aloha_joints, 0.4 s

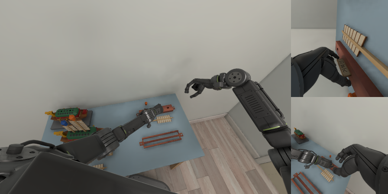R joints 47 34 -42 85 84 -69 0, 550 -100 326, -32 38 -87, 77 64 0, 22, tips 13 22 104, 20 57 106, 5 57 105, -8 33 56, -18 33 50. L joints 25 3 -41 48 -13 -13 -21, 599 59 41, 63 32 -71, -45 89 0, 49, tips 13 3 105, 13 -81 105, 5 -36 63, -8 -34 55, -18 -33 50. Torso joints 926. Base. Head 15 52. Camera 127 18 789, 59 15 -79, 25 -97 0
[0.439, 0.060, -0.716, 0.834, -0.232, -0.233, -0.366, 0.61, 0.013, 0.003, 0.105, 0.013, -0.081, 0.105, 0.005, -0.036, 0.063, -0.008, -0.034, 0.055, -0.018, -0.033, 0.050, 0.825, 0.600, -0.740, 1.488, 1.467, -1.203, -0.001, 0.27, 0.013, 0.022, 0.104, 0.020, 0.057, 0.106, 0.005, 0.057, 0.105, -0.008, 0.033, 0.056, -0.018, 0.033, 0.050, 0.926, 0.000, 0.000, 0.000, 0.254, 0.909]

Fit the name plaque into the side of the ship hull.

[0.439, 0.057, -0.715, 0.831, -0.235, -0.234, -0.367, 0.49, 0.013, -0.003, 0.105, 0.013, -0.073, 0.105, 0.005, -0.036, 0.063, -0.008, -0.034, 0.055, -0.018, -0.032, 0.050, 0.825, 0.600, -0.741, 1.488, 1.467, -1.203, -0.001, 0.27, 0.013, 0.022, 0.104, 0.020, 0.057, 0.106, 0.005, 0.056, 0.105, -0.008, 0.033, 0.056, -0.018, 0.033, 0.050, 0.926, 0.000, 0.000, 0.000, 0.254, 0.909]
